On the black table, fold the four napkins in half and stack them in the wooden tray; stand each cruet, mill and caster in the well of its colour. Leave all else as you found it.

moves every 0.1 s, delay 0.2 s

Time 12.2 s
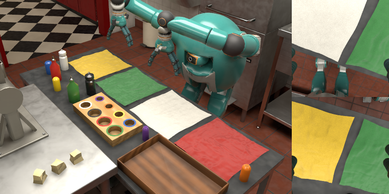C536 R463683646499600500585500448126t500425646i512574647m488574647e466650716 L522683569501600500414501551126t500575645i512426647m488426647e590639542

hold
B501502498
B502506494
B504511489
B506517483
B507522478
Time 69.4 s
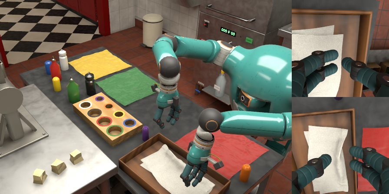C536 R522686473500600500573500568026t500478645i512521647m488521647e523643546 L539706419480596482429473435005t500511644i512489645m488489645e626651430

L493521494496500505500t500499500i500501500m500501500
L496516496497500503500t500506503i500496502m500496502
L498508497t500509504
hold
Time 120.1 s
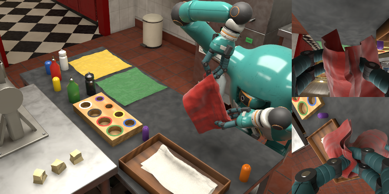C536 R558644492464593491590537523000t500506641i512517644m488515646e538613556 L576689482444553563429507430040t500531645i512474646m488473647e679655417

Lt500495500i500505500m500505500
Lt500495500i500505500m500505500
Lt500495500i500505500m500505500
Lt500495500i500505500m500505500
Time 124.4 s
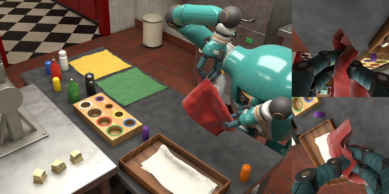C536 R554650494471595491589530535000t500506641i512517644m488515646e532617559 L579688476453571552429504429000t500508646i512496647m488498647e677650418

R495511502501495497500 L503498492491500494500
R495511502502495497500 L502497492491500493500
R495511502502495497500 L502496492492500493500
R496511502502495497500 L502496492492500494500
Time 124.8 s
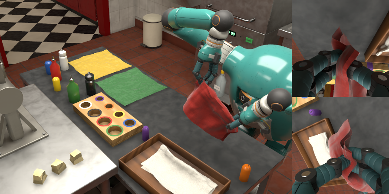C536 R551655495477597491587525543000t500506641i512517644m488515646e529621562 L581687472460582542430502429000t500508646i512496647m488498647e674646419

R496512502501494497500 L502496492491500494500
R496512501501495497500 L501496493491500494500
R496512501502495497500 L501495493492500494500
R497512501502494497500 L501495493492500493500
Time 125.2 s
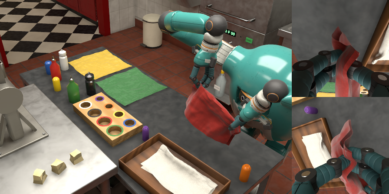C536 R550660496482598491584520551000t500506641i512517644m488515646e526625563 L582686468469590531430500429000t500507646i512496647m488498647e669643420

R497513500502494497500 L501495492492500493500
R497513500502495497500 L500495493491500494500e488488506
R497513500501495497500 L500495494491500494500
R498513500501495497500 L500495495492500494500
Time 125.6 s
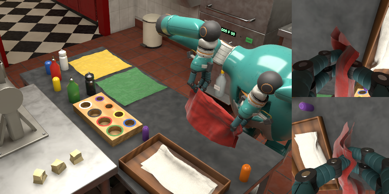C536 R548666496487599493580515558000t500506641i512517644m488515646e523628564 L583684464478595520430499429000t500507646i512496647m488498647e664639422

R498514500502495497500 L499495494492500494500
R498514499502495497500 L499495494491500493500
R499514499502495497500 L499495495491500493500
R499513499501495497500 L499494496492500494500
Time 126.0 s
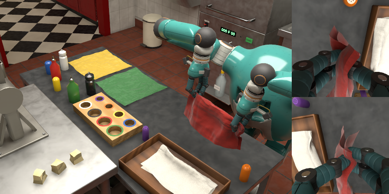C536 R547671496491599495576510564000t500506641i512517644m488515646e521632564 L583681461487599508429496429000t500507646i512496647m488498647e658635424

R500511499501495497500 L499495496494500495500m500524485
R499508499 L499497497495500497500
R500504499501498499500 L500499499497500498500
R500501500
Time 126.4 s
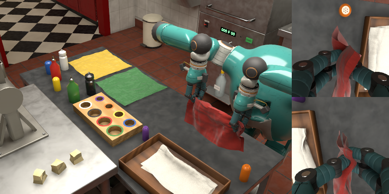C536 R547677495496600496572506569000t500506641i512516644m488515646e519636564 L582679459495600498429495430000t500507645i512496647m488498647e652632427

R500500501500500500500 L500500500
hold
hold
hold
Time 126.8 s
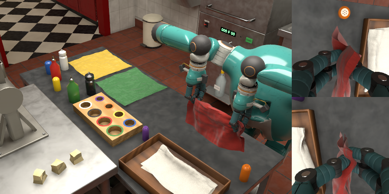C536 R547677495497600496571505570000t500506641i512516644m488515646e519637564 L582679459497600496429495430000t500507645i512496647m488498647e651631428

hold
R496500496 L496500496
R491500492 L492500492500500501500
R486501488499500501500e502498495 L487501487499500501500
R484500485 L483501484498500501500
R482500484499500501500 L482502484498500502500
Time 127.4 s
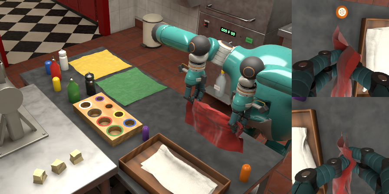C536 R545677494497600496571505570000t500506641i512516644m488515646e519637563 L581679458496600496429494430000t500507645i512496647m488498647e650631428

R481502484499500501500 L482503483
R482501483 L482502483499500502500
R482501483499500502500 L482502483
R482502484499500502500 L482503483498500502500
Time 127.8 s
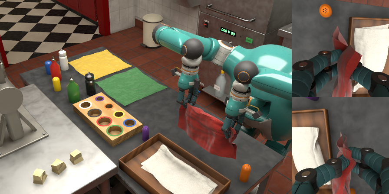C536 R538678487495600495571507570000t500506641i512516644m488515646e519637559 L573680451494600494429492430000t500507645i512496647m488498647e646633428

R482502484498500502500 L482504483e491501503
R482502483 L481504483498500502500
R482503483498500502500 L482504484498500502500
R482504484498500502500 L483505483498500502500
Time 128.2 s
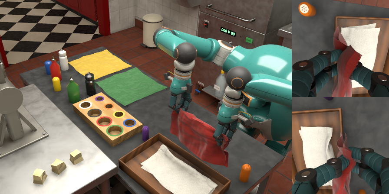C536 R530678480493600494571509570000t500506641i512516644m488515646e520639555 L566681443492599492429489430000t500507645i512496647m488498647e642634429

R482504484498500502500 L482505483498500502500
R483505484498500502500 L482506484498500502500
R483505484498500502500 L482507484
R483505484498500502500 L483507483498500502500
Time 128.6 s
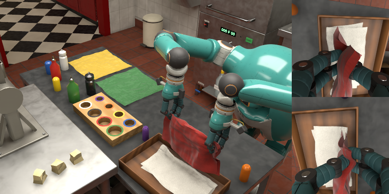C536 R523680472491599491571512569000t500506641i512516644m488515646e522640550 L558683436490599490429485431000t500507645i512496647m488498647e637636430

R483506484498500502500 L483508484498500503500
R483508484498500503500 L483508484497500503500
R483508484498500503500 L484509485497500503500
R484509485498500503500 L484510485497500503500
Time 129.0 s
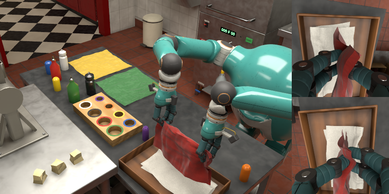C536 R515682465489599489571516569000t500506641i512516644m488515646e524643545 L550686428487598487430482431000t500507645i512496647m488498647e632639431

R484510485497500503500 L484511484497500503500t500470481
R484510484497500503500 L483511484497500504500
R484509484497500502500 L484510484497500503500
R483508484497500503500 L484510484497500503500
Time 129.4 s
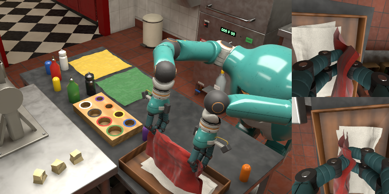C536 R508686459485598486570521568000t500506641i512516644m488515646e526645540 L543691422483597483431476432000t500507645i512496647m488498647e627643432

R483508484497500503500 L483509485497500503500
R483508484497500503500 L483509484497500503500
R484507485497500503500 L484509484497500503500
R487506487498500503500 L487507487
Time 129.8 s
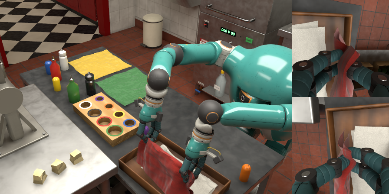C536 R501690452482597482569526567000t500506641i512517644m488515646e529648534 L536695415479596479432471433000t500507645i512496647m488498647e622646434

R491504491499500502500 L490505491499500502500
R495502495
R498500498499500501500
L500499500
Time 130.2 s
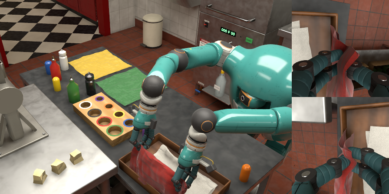C536 R496693446479595479568530567000t500506641i512517644m488515646e533651527 L530698409476594477432467434000t500507645i512496647m488498647e617650437

hold
hold
hold
hold
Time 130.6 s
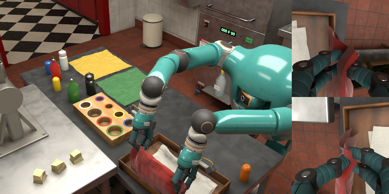C536 R495693446478595478568531566000t500506641i512517644m488515646e533651527 L530698409476594476433466434000t500507645i512496647m488498647e617650437

R502502502 L502502502
R504504505 L504504503499500501500
R507507508501500499500 L506507505
R509509509 L507508507
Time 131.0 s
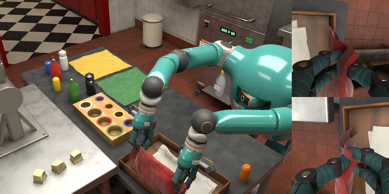C536 R496693446478595478568531566000t500506641i512517644m488515646e533651528 L530698409476594476433466434000t500507645i512496647m488498647e618650437

R509510509501500499500 L508509507
R509509509 L508509508499500501500
R510510509501500499500 L509509508
R509510509501500498500 L509508508e509495495
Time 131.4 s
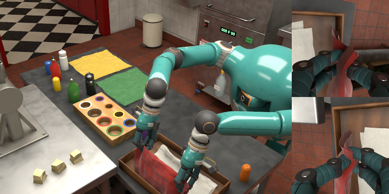C536 R499697449479595479568530567000t500506641i512517644m488515646e528652534 L533702412475594476433465435000t500507645i512496647m488498647e622650433

R509511509 L508508507e508496496
R509510509501500499500 L508508508
R509510508502500499500 L509509508500500500500
R509511508502500498500 L509509508
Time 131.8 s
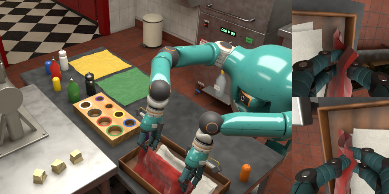C536 R503701453480596480569528567000t500506641i512517644m488515646e524653539 L536705415474593475433464435000t500507645i512496647m488498647e627649430

R509511508 L509508508499500501500
R508510509501500499500 L508508508
R508510509502499498500 L509508508
R509510509 L509508508
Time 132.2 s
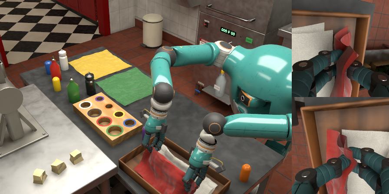C536 R507706457482597482569526567000t500506641i512517644m488515646e521654542 L540709419473593474434463435000t500507645i512496647m488498647e630649428

R509510509502500498500e496499507 L509508508
R509510509 L509508508
R509510509502500498500 L509507508
R509510509502500498500 L508507508
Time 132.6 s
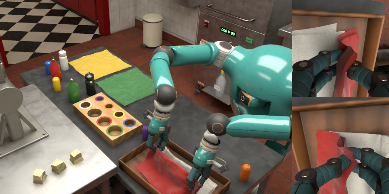C536 R510710460484597484569523568000t500506641i512517644m488515646e520655545 L544713422473593474434462435000t500507645i512496647m488498647e633649426

R509510509502500498500 L508508508
R509509509 L509507508
R507507507501500499500 L508506507
R505505505501500499500 L505504505
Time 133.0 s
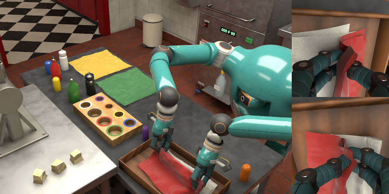C536 R514714464486598486570519569000t500506641i512517644m488515646e518656547 L547716426473593474434462435000t500507645i512496647m488498647e636650425

R503503503501500499500 L502502502
L501501500
hold
hold
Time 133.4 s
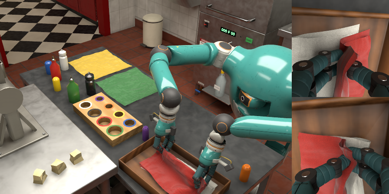C536 R517716467487598488570518569000t500506641i512517644m488515646e517657549 L550718428473593474434462435000t500507645i512496647m488498647e637650424

Lt500471481i500525485
Rt500509493i500489497m500484494 Lt500480488i500516491m500515491
Rt500489502i500497501m500495499 Lt500499496i500498497m500497497
Rt500475505i500503503m500504501 Lt500512500i500486499m500484499
Rt500473505i500505502m500506501 Lt500515501i500483500m500482500
Rt500478503 Lt500516502i500483501m500482501
